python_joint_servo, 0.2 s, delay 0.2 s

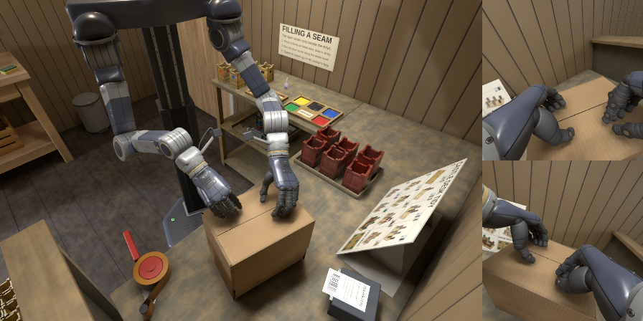R joints 0 33 -26 84 15 -60 28, 598 23 255, 14 39 -91, 97 11 20, 4, tips 15 37 125, 22 56 127, 4 56 127, -13 55 123, -29 58 111. L joints 29 41 -49 81 30 -58 37, 638 111 252, 15 -41 -90, -99 -11 -12, 48, tips 16 -15 124, 21 -78 125, 3 -78 125, -12 -78 121, -27 -81 109. Torso joints 743. Base. Camera 1053 -128 862, -69 26 -67, 39 92 -3
right.servo_j([-0.003, 0.568, -0.457, 1.466, 0.258, -1.055, 0.486])
right.gripper.move(0.004)
right.move_thumb(0.015, 0.037, 0.125)
right.move_index(0.022, 0.056, 0.127)
right.move_middle(0.004, 0.056, 0.127)
right.move_ring(-0.013, 0.055, 0.123)
right.move_little(-0.029, 0.058, 0.111)
left.servo_j([0.508, 0.723, -0.858, 1.413, 0.518, -1.017, 0.637])
left.gripper.move(0.048)
left.move_thumb(0.016, -0.015, 0.124)
left.move_index(0.021, -0.078, 0.125)
left.move_middle(0.003, -0.078, 0.125)
left.move_ring(-0.012, -0.078, 0.121)
left.move_little(-0.027, -0.081, 0.109)
torso.move(0.743)
base.move(0.000, 0.000, 0.000)

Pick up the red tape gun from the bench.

right.servo_j([0.026, 0.531, -0.457, 1.568, 0.185, -1.133, 0.546])
right.gripper.move(0.096)
right.move_thumb(0.015, -0.010, 0.124)
right.move_index(0.021, 0.104, 0.125)
right.move_middle(0.004, 0.103, 0.126)
right.move_ring(-0.013, 0.098, 0.123)
right.move_little(-0.029, 0.101, 0.105)
left.servo_j([0.504, 0.720, -0.860, 1.401, 0.520, -1.014, 0.637])
left.gripper.move(0.047)
left.move_thumb(0.014, -0.016, 0.125)
left.move_middle(0.004, -0.078, 0.125)
left.move_ring(-0.012, -0.074, 0.121)
left.move_little(-0.027, -0.080, 0.109)
